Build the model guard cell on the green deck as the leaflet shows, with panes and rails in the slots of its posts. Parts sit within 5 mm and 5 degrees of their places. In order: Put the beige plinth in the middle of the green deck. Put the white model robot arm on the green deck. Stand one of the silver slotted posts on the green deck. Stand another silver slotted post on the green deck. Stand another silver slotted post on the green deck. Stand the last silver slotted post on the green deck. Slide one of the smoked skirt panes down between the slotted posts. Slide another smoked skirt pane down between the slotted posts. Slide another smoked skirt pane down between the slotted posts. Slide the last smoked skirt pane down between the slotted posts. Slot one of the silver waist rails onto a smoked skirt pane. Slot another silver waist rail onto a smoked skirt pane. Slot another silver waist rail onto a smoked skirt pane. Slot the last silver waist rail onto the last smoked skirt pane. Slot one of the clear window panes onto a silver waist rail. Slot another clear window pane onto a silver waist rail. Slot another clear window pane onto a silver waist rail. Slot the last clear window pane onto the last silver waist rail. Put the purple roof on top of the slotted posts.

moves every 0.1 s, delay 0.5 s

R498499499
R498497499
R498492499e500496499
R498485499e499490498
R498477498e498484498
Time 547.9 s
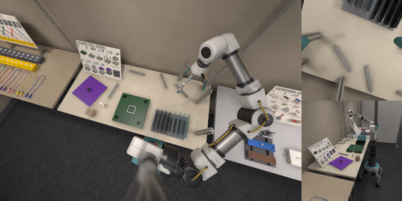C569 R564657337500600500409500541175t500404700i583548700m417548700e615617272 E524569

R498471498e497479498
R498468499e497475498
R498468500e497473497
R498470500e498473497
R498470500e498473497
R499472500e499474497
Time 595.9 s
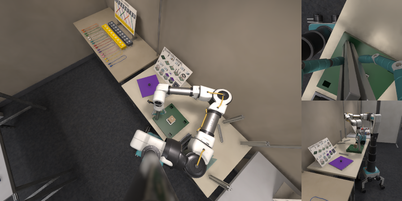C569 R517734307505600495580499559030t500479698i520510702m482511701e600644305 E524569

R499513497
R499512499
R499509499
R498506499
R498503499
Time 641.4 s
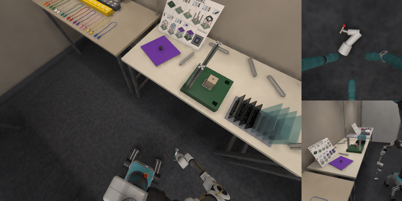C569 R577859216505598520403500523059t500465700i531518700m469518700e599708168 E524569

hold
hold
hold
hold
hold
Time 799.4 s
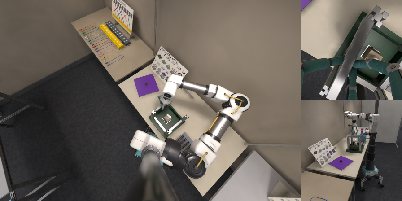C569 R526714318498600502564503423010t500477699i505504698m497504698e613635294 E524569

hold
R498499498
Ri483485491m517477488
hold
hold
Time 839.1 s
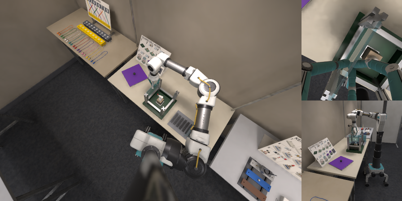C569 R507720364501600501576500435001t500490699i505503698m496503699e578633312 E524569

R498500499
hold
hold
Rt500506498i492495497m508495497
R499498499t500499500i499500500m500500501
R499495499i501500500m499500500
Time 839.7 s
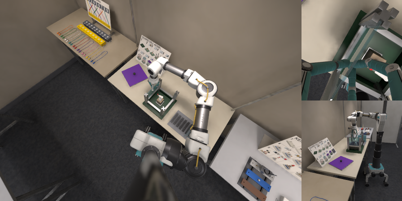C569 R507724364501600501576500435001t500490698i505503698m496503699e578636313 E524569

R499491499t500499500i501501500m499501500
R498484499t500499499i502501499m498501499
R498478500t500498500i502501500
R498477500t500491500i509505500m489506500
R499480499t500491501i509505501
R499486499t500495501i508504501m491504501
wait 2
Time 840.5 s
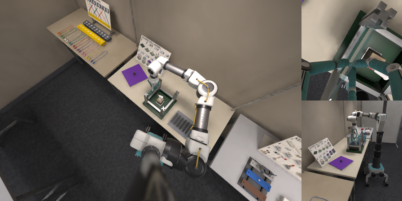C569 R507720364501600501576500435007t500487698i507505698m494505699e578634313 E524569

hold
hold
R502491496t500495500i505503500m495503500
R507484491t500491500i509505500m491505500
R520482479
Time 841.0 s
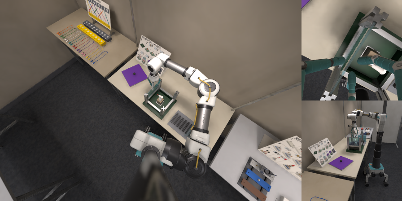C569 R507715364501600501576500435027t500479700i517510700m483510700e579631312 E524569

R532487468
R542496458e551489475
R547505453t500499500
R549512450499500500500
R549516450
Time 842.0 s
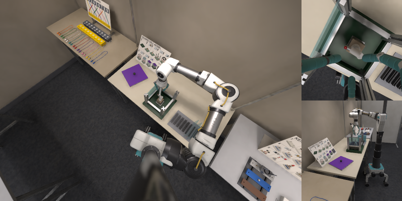C569 R527713344500600501576501435047t500470700i526515700m474515700e603627299 E524569

R548519450
R548519450
R548519450
R548519451e537513433
R548519451
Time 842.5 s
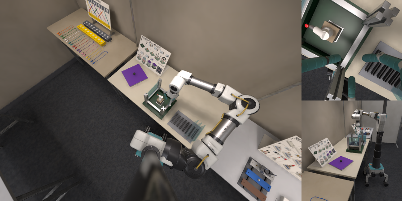C569 R545721327500600501576501435047t500470700i526515700m474515700e623630282 E524569

R548519451499500500500
R548519451
R548519450
R548518451
R544517453
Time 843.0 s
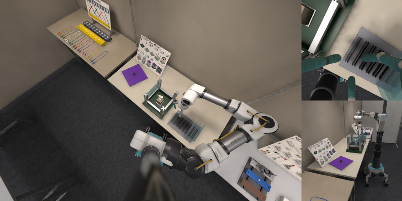C569 R567729306500600501576501435047t500470700i526515700m474515700e638635258 E524569

R540516458
R531513466
R523509476
R513504486
hold
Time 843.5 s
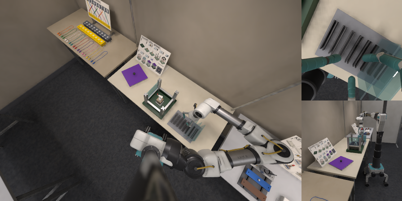C569 R584736289499600501576501435047t500470700i526515700m474515700e646644224 E524569

R501500498
hold
hold
R498507499t500506500i495497500m505497500
R499515499e499501501
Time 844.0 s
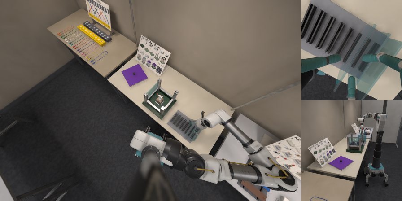C569 R595741278499600501576501435047t500470700i526515700m474515700e644649207 E524569

R499522500t500506500m505497500
R499525500t500506500i495497500m505497500
R499523500t500505500m505497500
R498519499t500506500i495497500m505497500
R498512499t500505500i495497500m505497500
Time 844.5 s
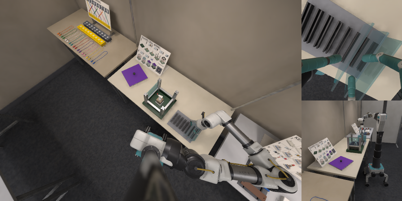C569 R596744278500600500576500435037t500475700i522513700m478512700e644649208 E524569

Rt500505500i495497500m505497500
Rt500506500i495497500m505497500
Rt500505500i495497500m505497500
Rt500505500i495497500m505497500
Rt500506500i495497500m505497500
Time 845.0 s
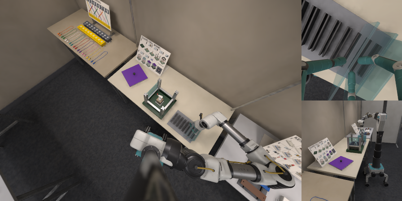C569 R596752278500600500576500435022t500483700i516509700m485509700e645651210 E524569

Rt500501500i495497500m501499500
Ri495497499
Ri494496499
Rt500509498i493495497m508495497
Rt500514495i488492494m515491494
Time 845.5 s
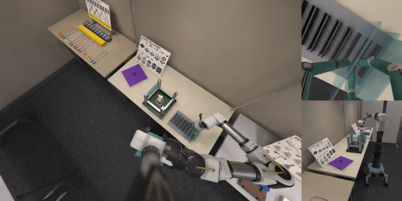C569 R596753278500600500576500435007t500490700i508505700m492505700e645651210 E524569

Rt500518493i484489491m519489491
Rm517489492
Rt500515494
hold
Ri486488492
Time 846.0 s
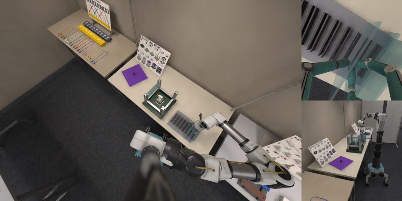C569 R596753278500600500576500435001t500491700i504504699m495504699e645651210 E524569

hold
hold
R499498501
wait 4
R498490499
R498483499
R498476499
R498471499
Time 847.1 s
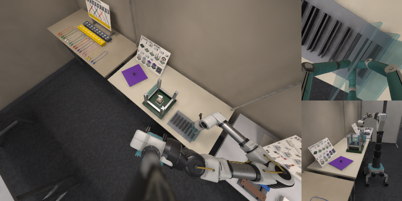C569 R596753278500600500576500435001t500492699i504504699m495504699e645651211 E524569

R497462501
R495453503499498500500
R487444507499494500500
R478439512499489500500e502479516
R467439518500484500500
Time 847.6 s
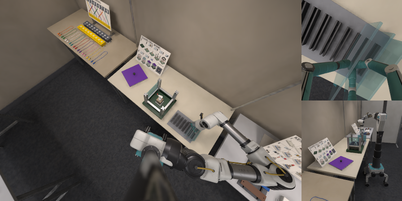C569 R596746278500600500576500435001t500492699i504504699m495504699e645650208 E524569

R460443523500480499500
R453449527500478500500
R450455529500476500500
R448460530500475500500
R448463530500474500500e484467563
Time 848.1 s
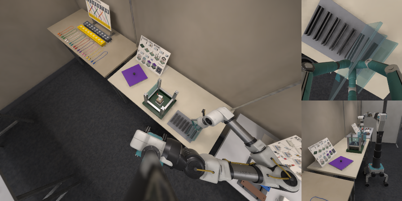C569 R590726281500600500582500442001t500492699i504504699m495504699e645643213 E524569

R448465530500474500500e480468561
R448465530500474501500e476470557
R448466529500474501500e473473554
R448466529500475501500i486487492m515488492e469476552
R448466529500475501500e468478549
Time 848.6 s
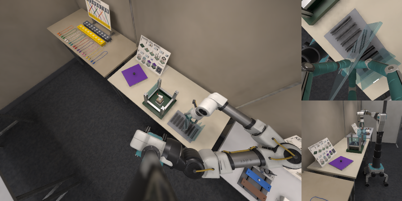C569 R572708292501600500596499472001t500492699i504504699m495504699e642628240 E524569

R448466530500474500500e466480547
R448466530500474500500e464482545
R447466529500474500500e462484543
R447466529500474501500e461486539
R448467529501474501500e460487536
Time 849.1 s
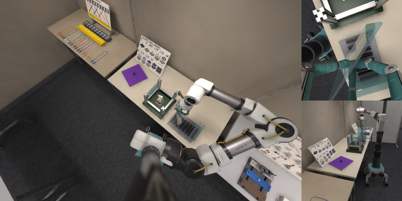C569 R553695304501600499600499507001t500491700i504504699m495504699e630616264 E524569

R448469529501474501500e459489534
R449472529501475500500e457492534
R448481529500475500500e456496534
R449491529500475500500e457502533
R457510524500479501500e465510529
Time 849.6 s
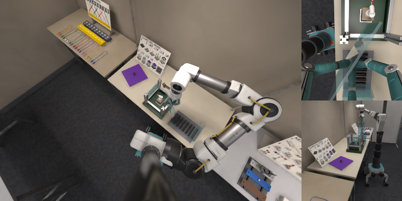C569 R533682316501600499591500542001t500491700i504504699m495504699e614609282 E524569

R467526518501484501500
R480533510501490500500
R490530505
R496519501
hold
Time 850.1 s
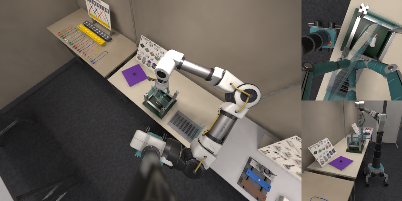C569 R513677328501600499570500572001t500491700i504504699m495504699e596607296 E524569

Rt501516494m514489493
hold
hold
hold
R498499499
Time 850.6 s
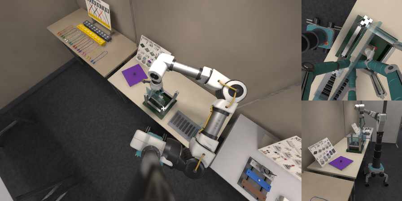C569 R509686330501600500565500576001t500491700i504504699m495504699e593613300 E524569

R498500499
R498500498
hold
hold
R498499499
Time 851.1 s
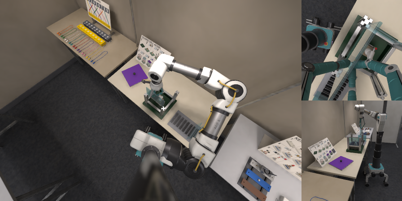C569 R509686330500600500565499576001t500491700i504504699m495504699e593613300 E524569

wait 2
R498502499499500501500
R498505499499499501500
R499506499t501516494m513489494
R499505499t501516494
R498505499t501516494
R498506499t501516494
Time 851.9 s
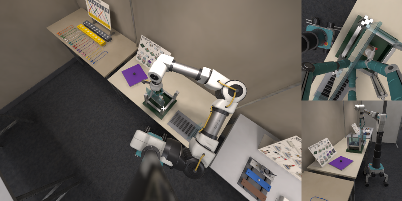C569 R509687330500600500565500576001t500491700i504504699m495504699e593613300 E524569

R498507499t501516494
R498507499t501516494
R498505499t501516494
Rt501516494
Rt501516494
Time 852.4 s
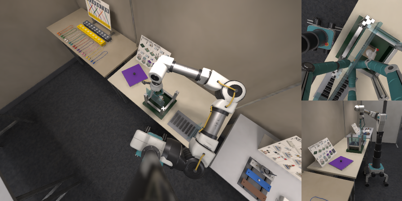C569 R509689330500600499565501576001t500491700i504504699m495504699e593615301 E524569

Rt501516494
Rt501516494
Rt501516494i487488493m513490493
R499504500t501516494
R498513499t501516494
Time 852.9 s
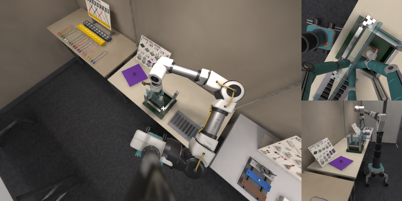C569 R509692330499600499564501576001t500491700i504504699m495504699e593616301 E524569

R498527499499500499500t501516494
R498540499t501516494e498518508
R498551500t501516494e499523509
R498557500t501516494i487487493
R498555499
R499548499
R499538499
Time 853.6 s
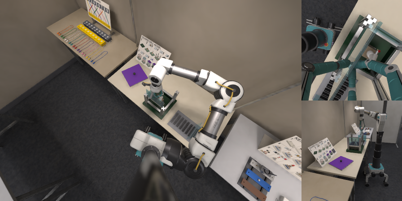C569 R509697330500600499565501576001t500491700i504504699m495504699e593619303 E524569

R498527499
R498517499
R498509499
hold
hold
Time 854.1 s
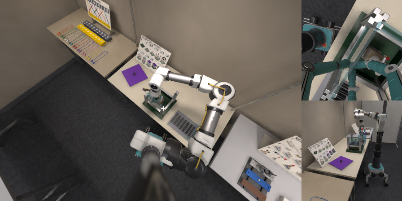C569 R509718330500600498565501576001t500491700i504504699m495504699e592630306 E524569

hold
R499499500t501508497i493493496m506495497
R499498500t500500501i499500500m500500501
R499495500t500499500i501500500m499500500
R499490499t500499500i501501500m499501500
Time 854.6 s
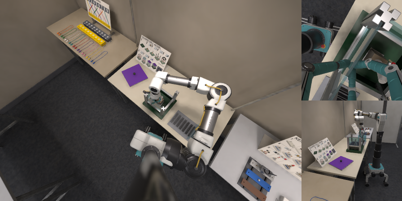C569 R509724330500600498564501576001t500491700i504504699m495504699e592632307 E524569

R499484499t500499499i502501500m498501499
R498479499t500498499i502501499
R498478499t500492499i509504500m493503500
R498480500t500491500i511505500m491504500
R499486500
Ri505501500
Ri502500500m498501500
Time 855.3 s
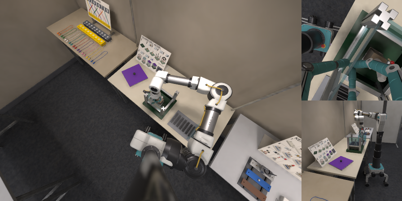C569 R509720330500600498565501576007t500488700i506506699m492506699e592630307 E524569

hold
R498499499
hold
R499493499t500494500i505503500m495503500
R501483498500501500500t500491500i508505500m492505500
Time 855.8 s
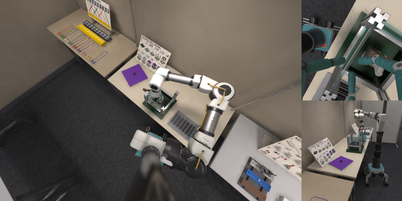C569 R509715330500600498564501576027t500479700i517510699m483510699e593628306 E524569

R508474493500505500500t500492500e512483489
R521468485500511500500
R534473477500517499500
R544485471500521499500
R549499467500524499500
R551510466500525500500
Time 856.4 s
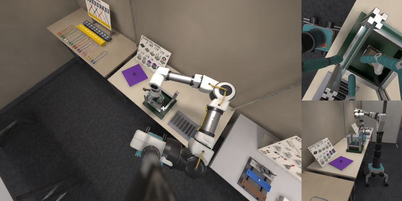C569 R510711329500600498565501576044t500471700i525514699m476515699e594626305 E524569

R552517466500526499500e549505458
R552521465500526499500e547507455
R552523466500526499500e546509452
R551523465500526499500e545513449
R552524465500526499500e544515444
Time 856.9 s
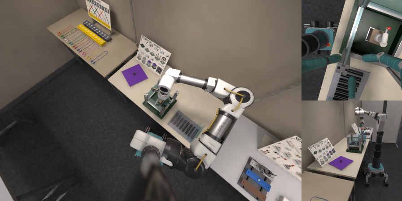C569 R527707319500600499584501555047t500470700i526515699m475515699e610621292 E524569

R552524465499526499500e543519440
R552524465499526500500e538518435
R552524465500526499500e537521430
R552524465500526499500e532523426
R552524465500525499500e528526421
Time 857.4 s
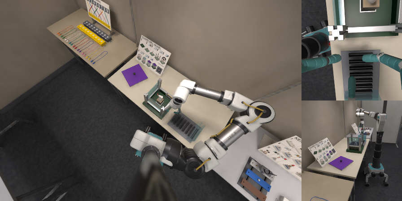C569 R550717305500600500598500518047t500470700i526515699m475515699e628625273 E524569

R552524465500525499500e523527416
R552524465500526499500
R551523465500526499500
R551523465500526499500
R549523466499525499500
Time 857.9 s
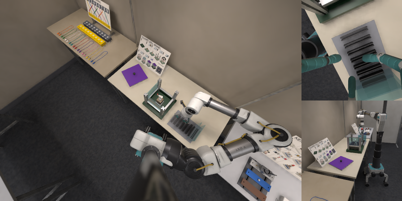C569 R569726293500600500599500486047t500470700i526515699m475515699e642633247 E524569

R546521468500523499500
R539518473500520499500
R530514479500515499500
R520509486500510499500
hold
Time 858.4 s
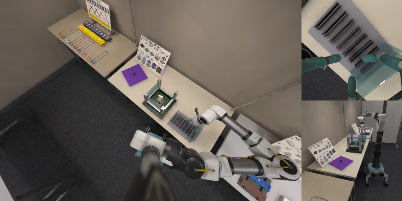C569 R590735280499600500588501452047t500470700i526515699m475515699e645645213 E524569

hold
R500499499499501500500
hold
hold
hold
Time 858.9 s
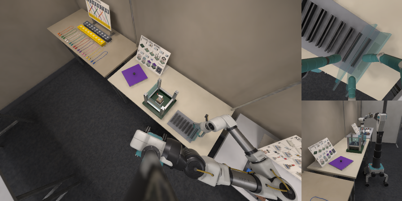C569 R602741272500600500576500435047t500470700i526515699m475515699e641652195 E524569

hold
hold
hold
R499498501
hold
hold
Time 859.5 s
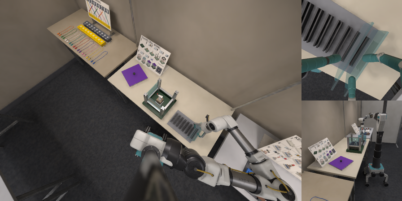C569 R603741272500600499576500435047t500470700i526515699m475515699e641652195 E524569

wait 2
R498507500t500505500i496497500m503498500
R498515501
R498523501t500505500i496497500m503498500
R499525501501500500500t500505500i496498500m503498500
R499523500t500505500i496498500m503498500
R498518499t500505500i496498500m503498500
R498511499t500505500i496498500m503498500
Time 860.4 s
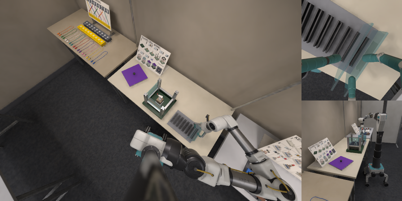C569 R603742272500600499576500435042t500473700i524514699m476514699e642651196 E524569

Rt500505500i496498500m503498500
Rt500505500i496498500m503498500
Rt500505500i496498500m503498500
Rt500505500i496498500m503498501
Rt500505500i496497500m503498501
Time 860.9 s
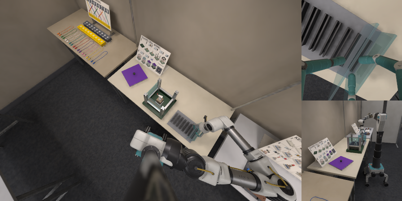C569 R603751272500600500576500435029t500481700i518510699m481511699e642652198 E524569

Rt500505500i496497500m504498500
Rt500505500i496497500m505497500
Rt500500499i495497500m505497500
Rm505497500
Rt500500499i494496499m500500499
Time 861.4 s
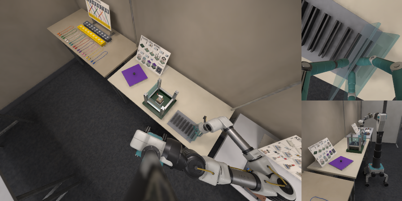C569 R603752272500600500576500435015t500489700i512507699m485509700e642652198 E524569

Rt500501500i494496499
Rt500506498i493495497m507496497
Rt500511496i488492494m514491495
Rt500515494i484489491m518489493
R498499500m514491494
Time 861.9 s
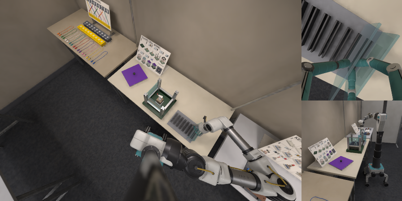C569 R603752272500600500576500435007t500489699i507505700m491505700e642652198 E524569

Rm514491494
hold
R499495500
R499488500
R499481500
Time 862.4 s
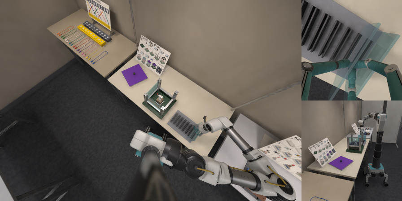C569 R602752272500600500576500435001t500491699i503504699m495504698e642652198 E524569

R498475500
R497468500
R497460501
R493450504
R488442510i486489492m515491493
R480438518
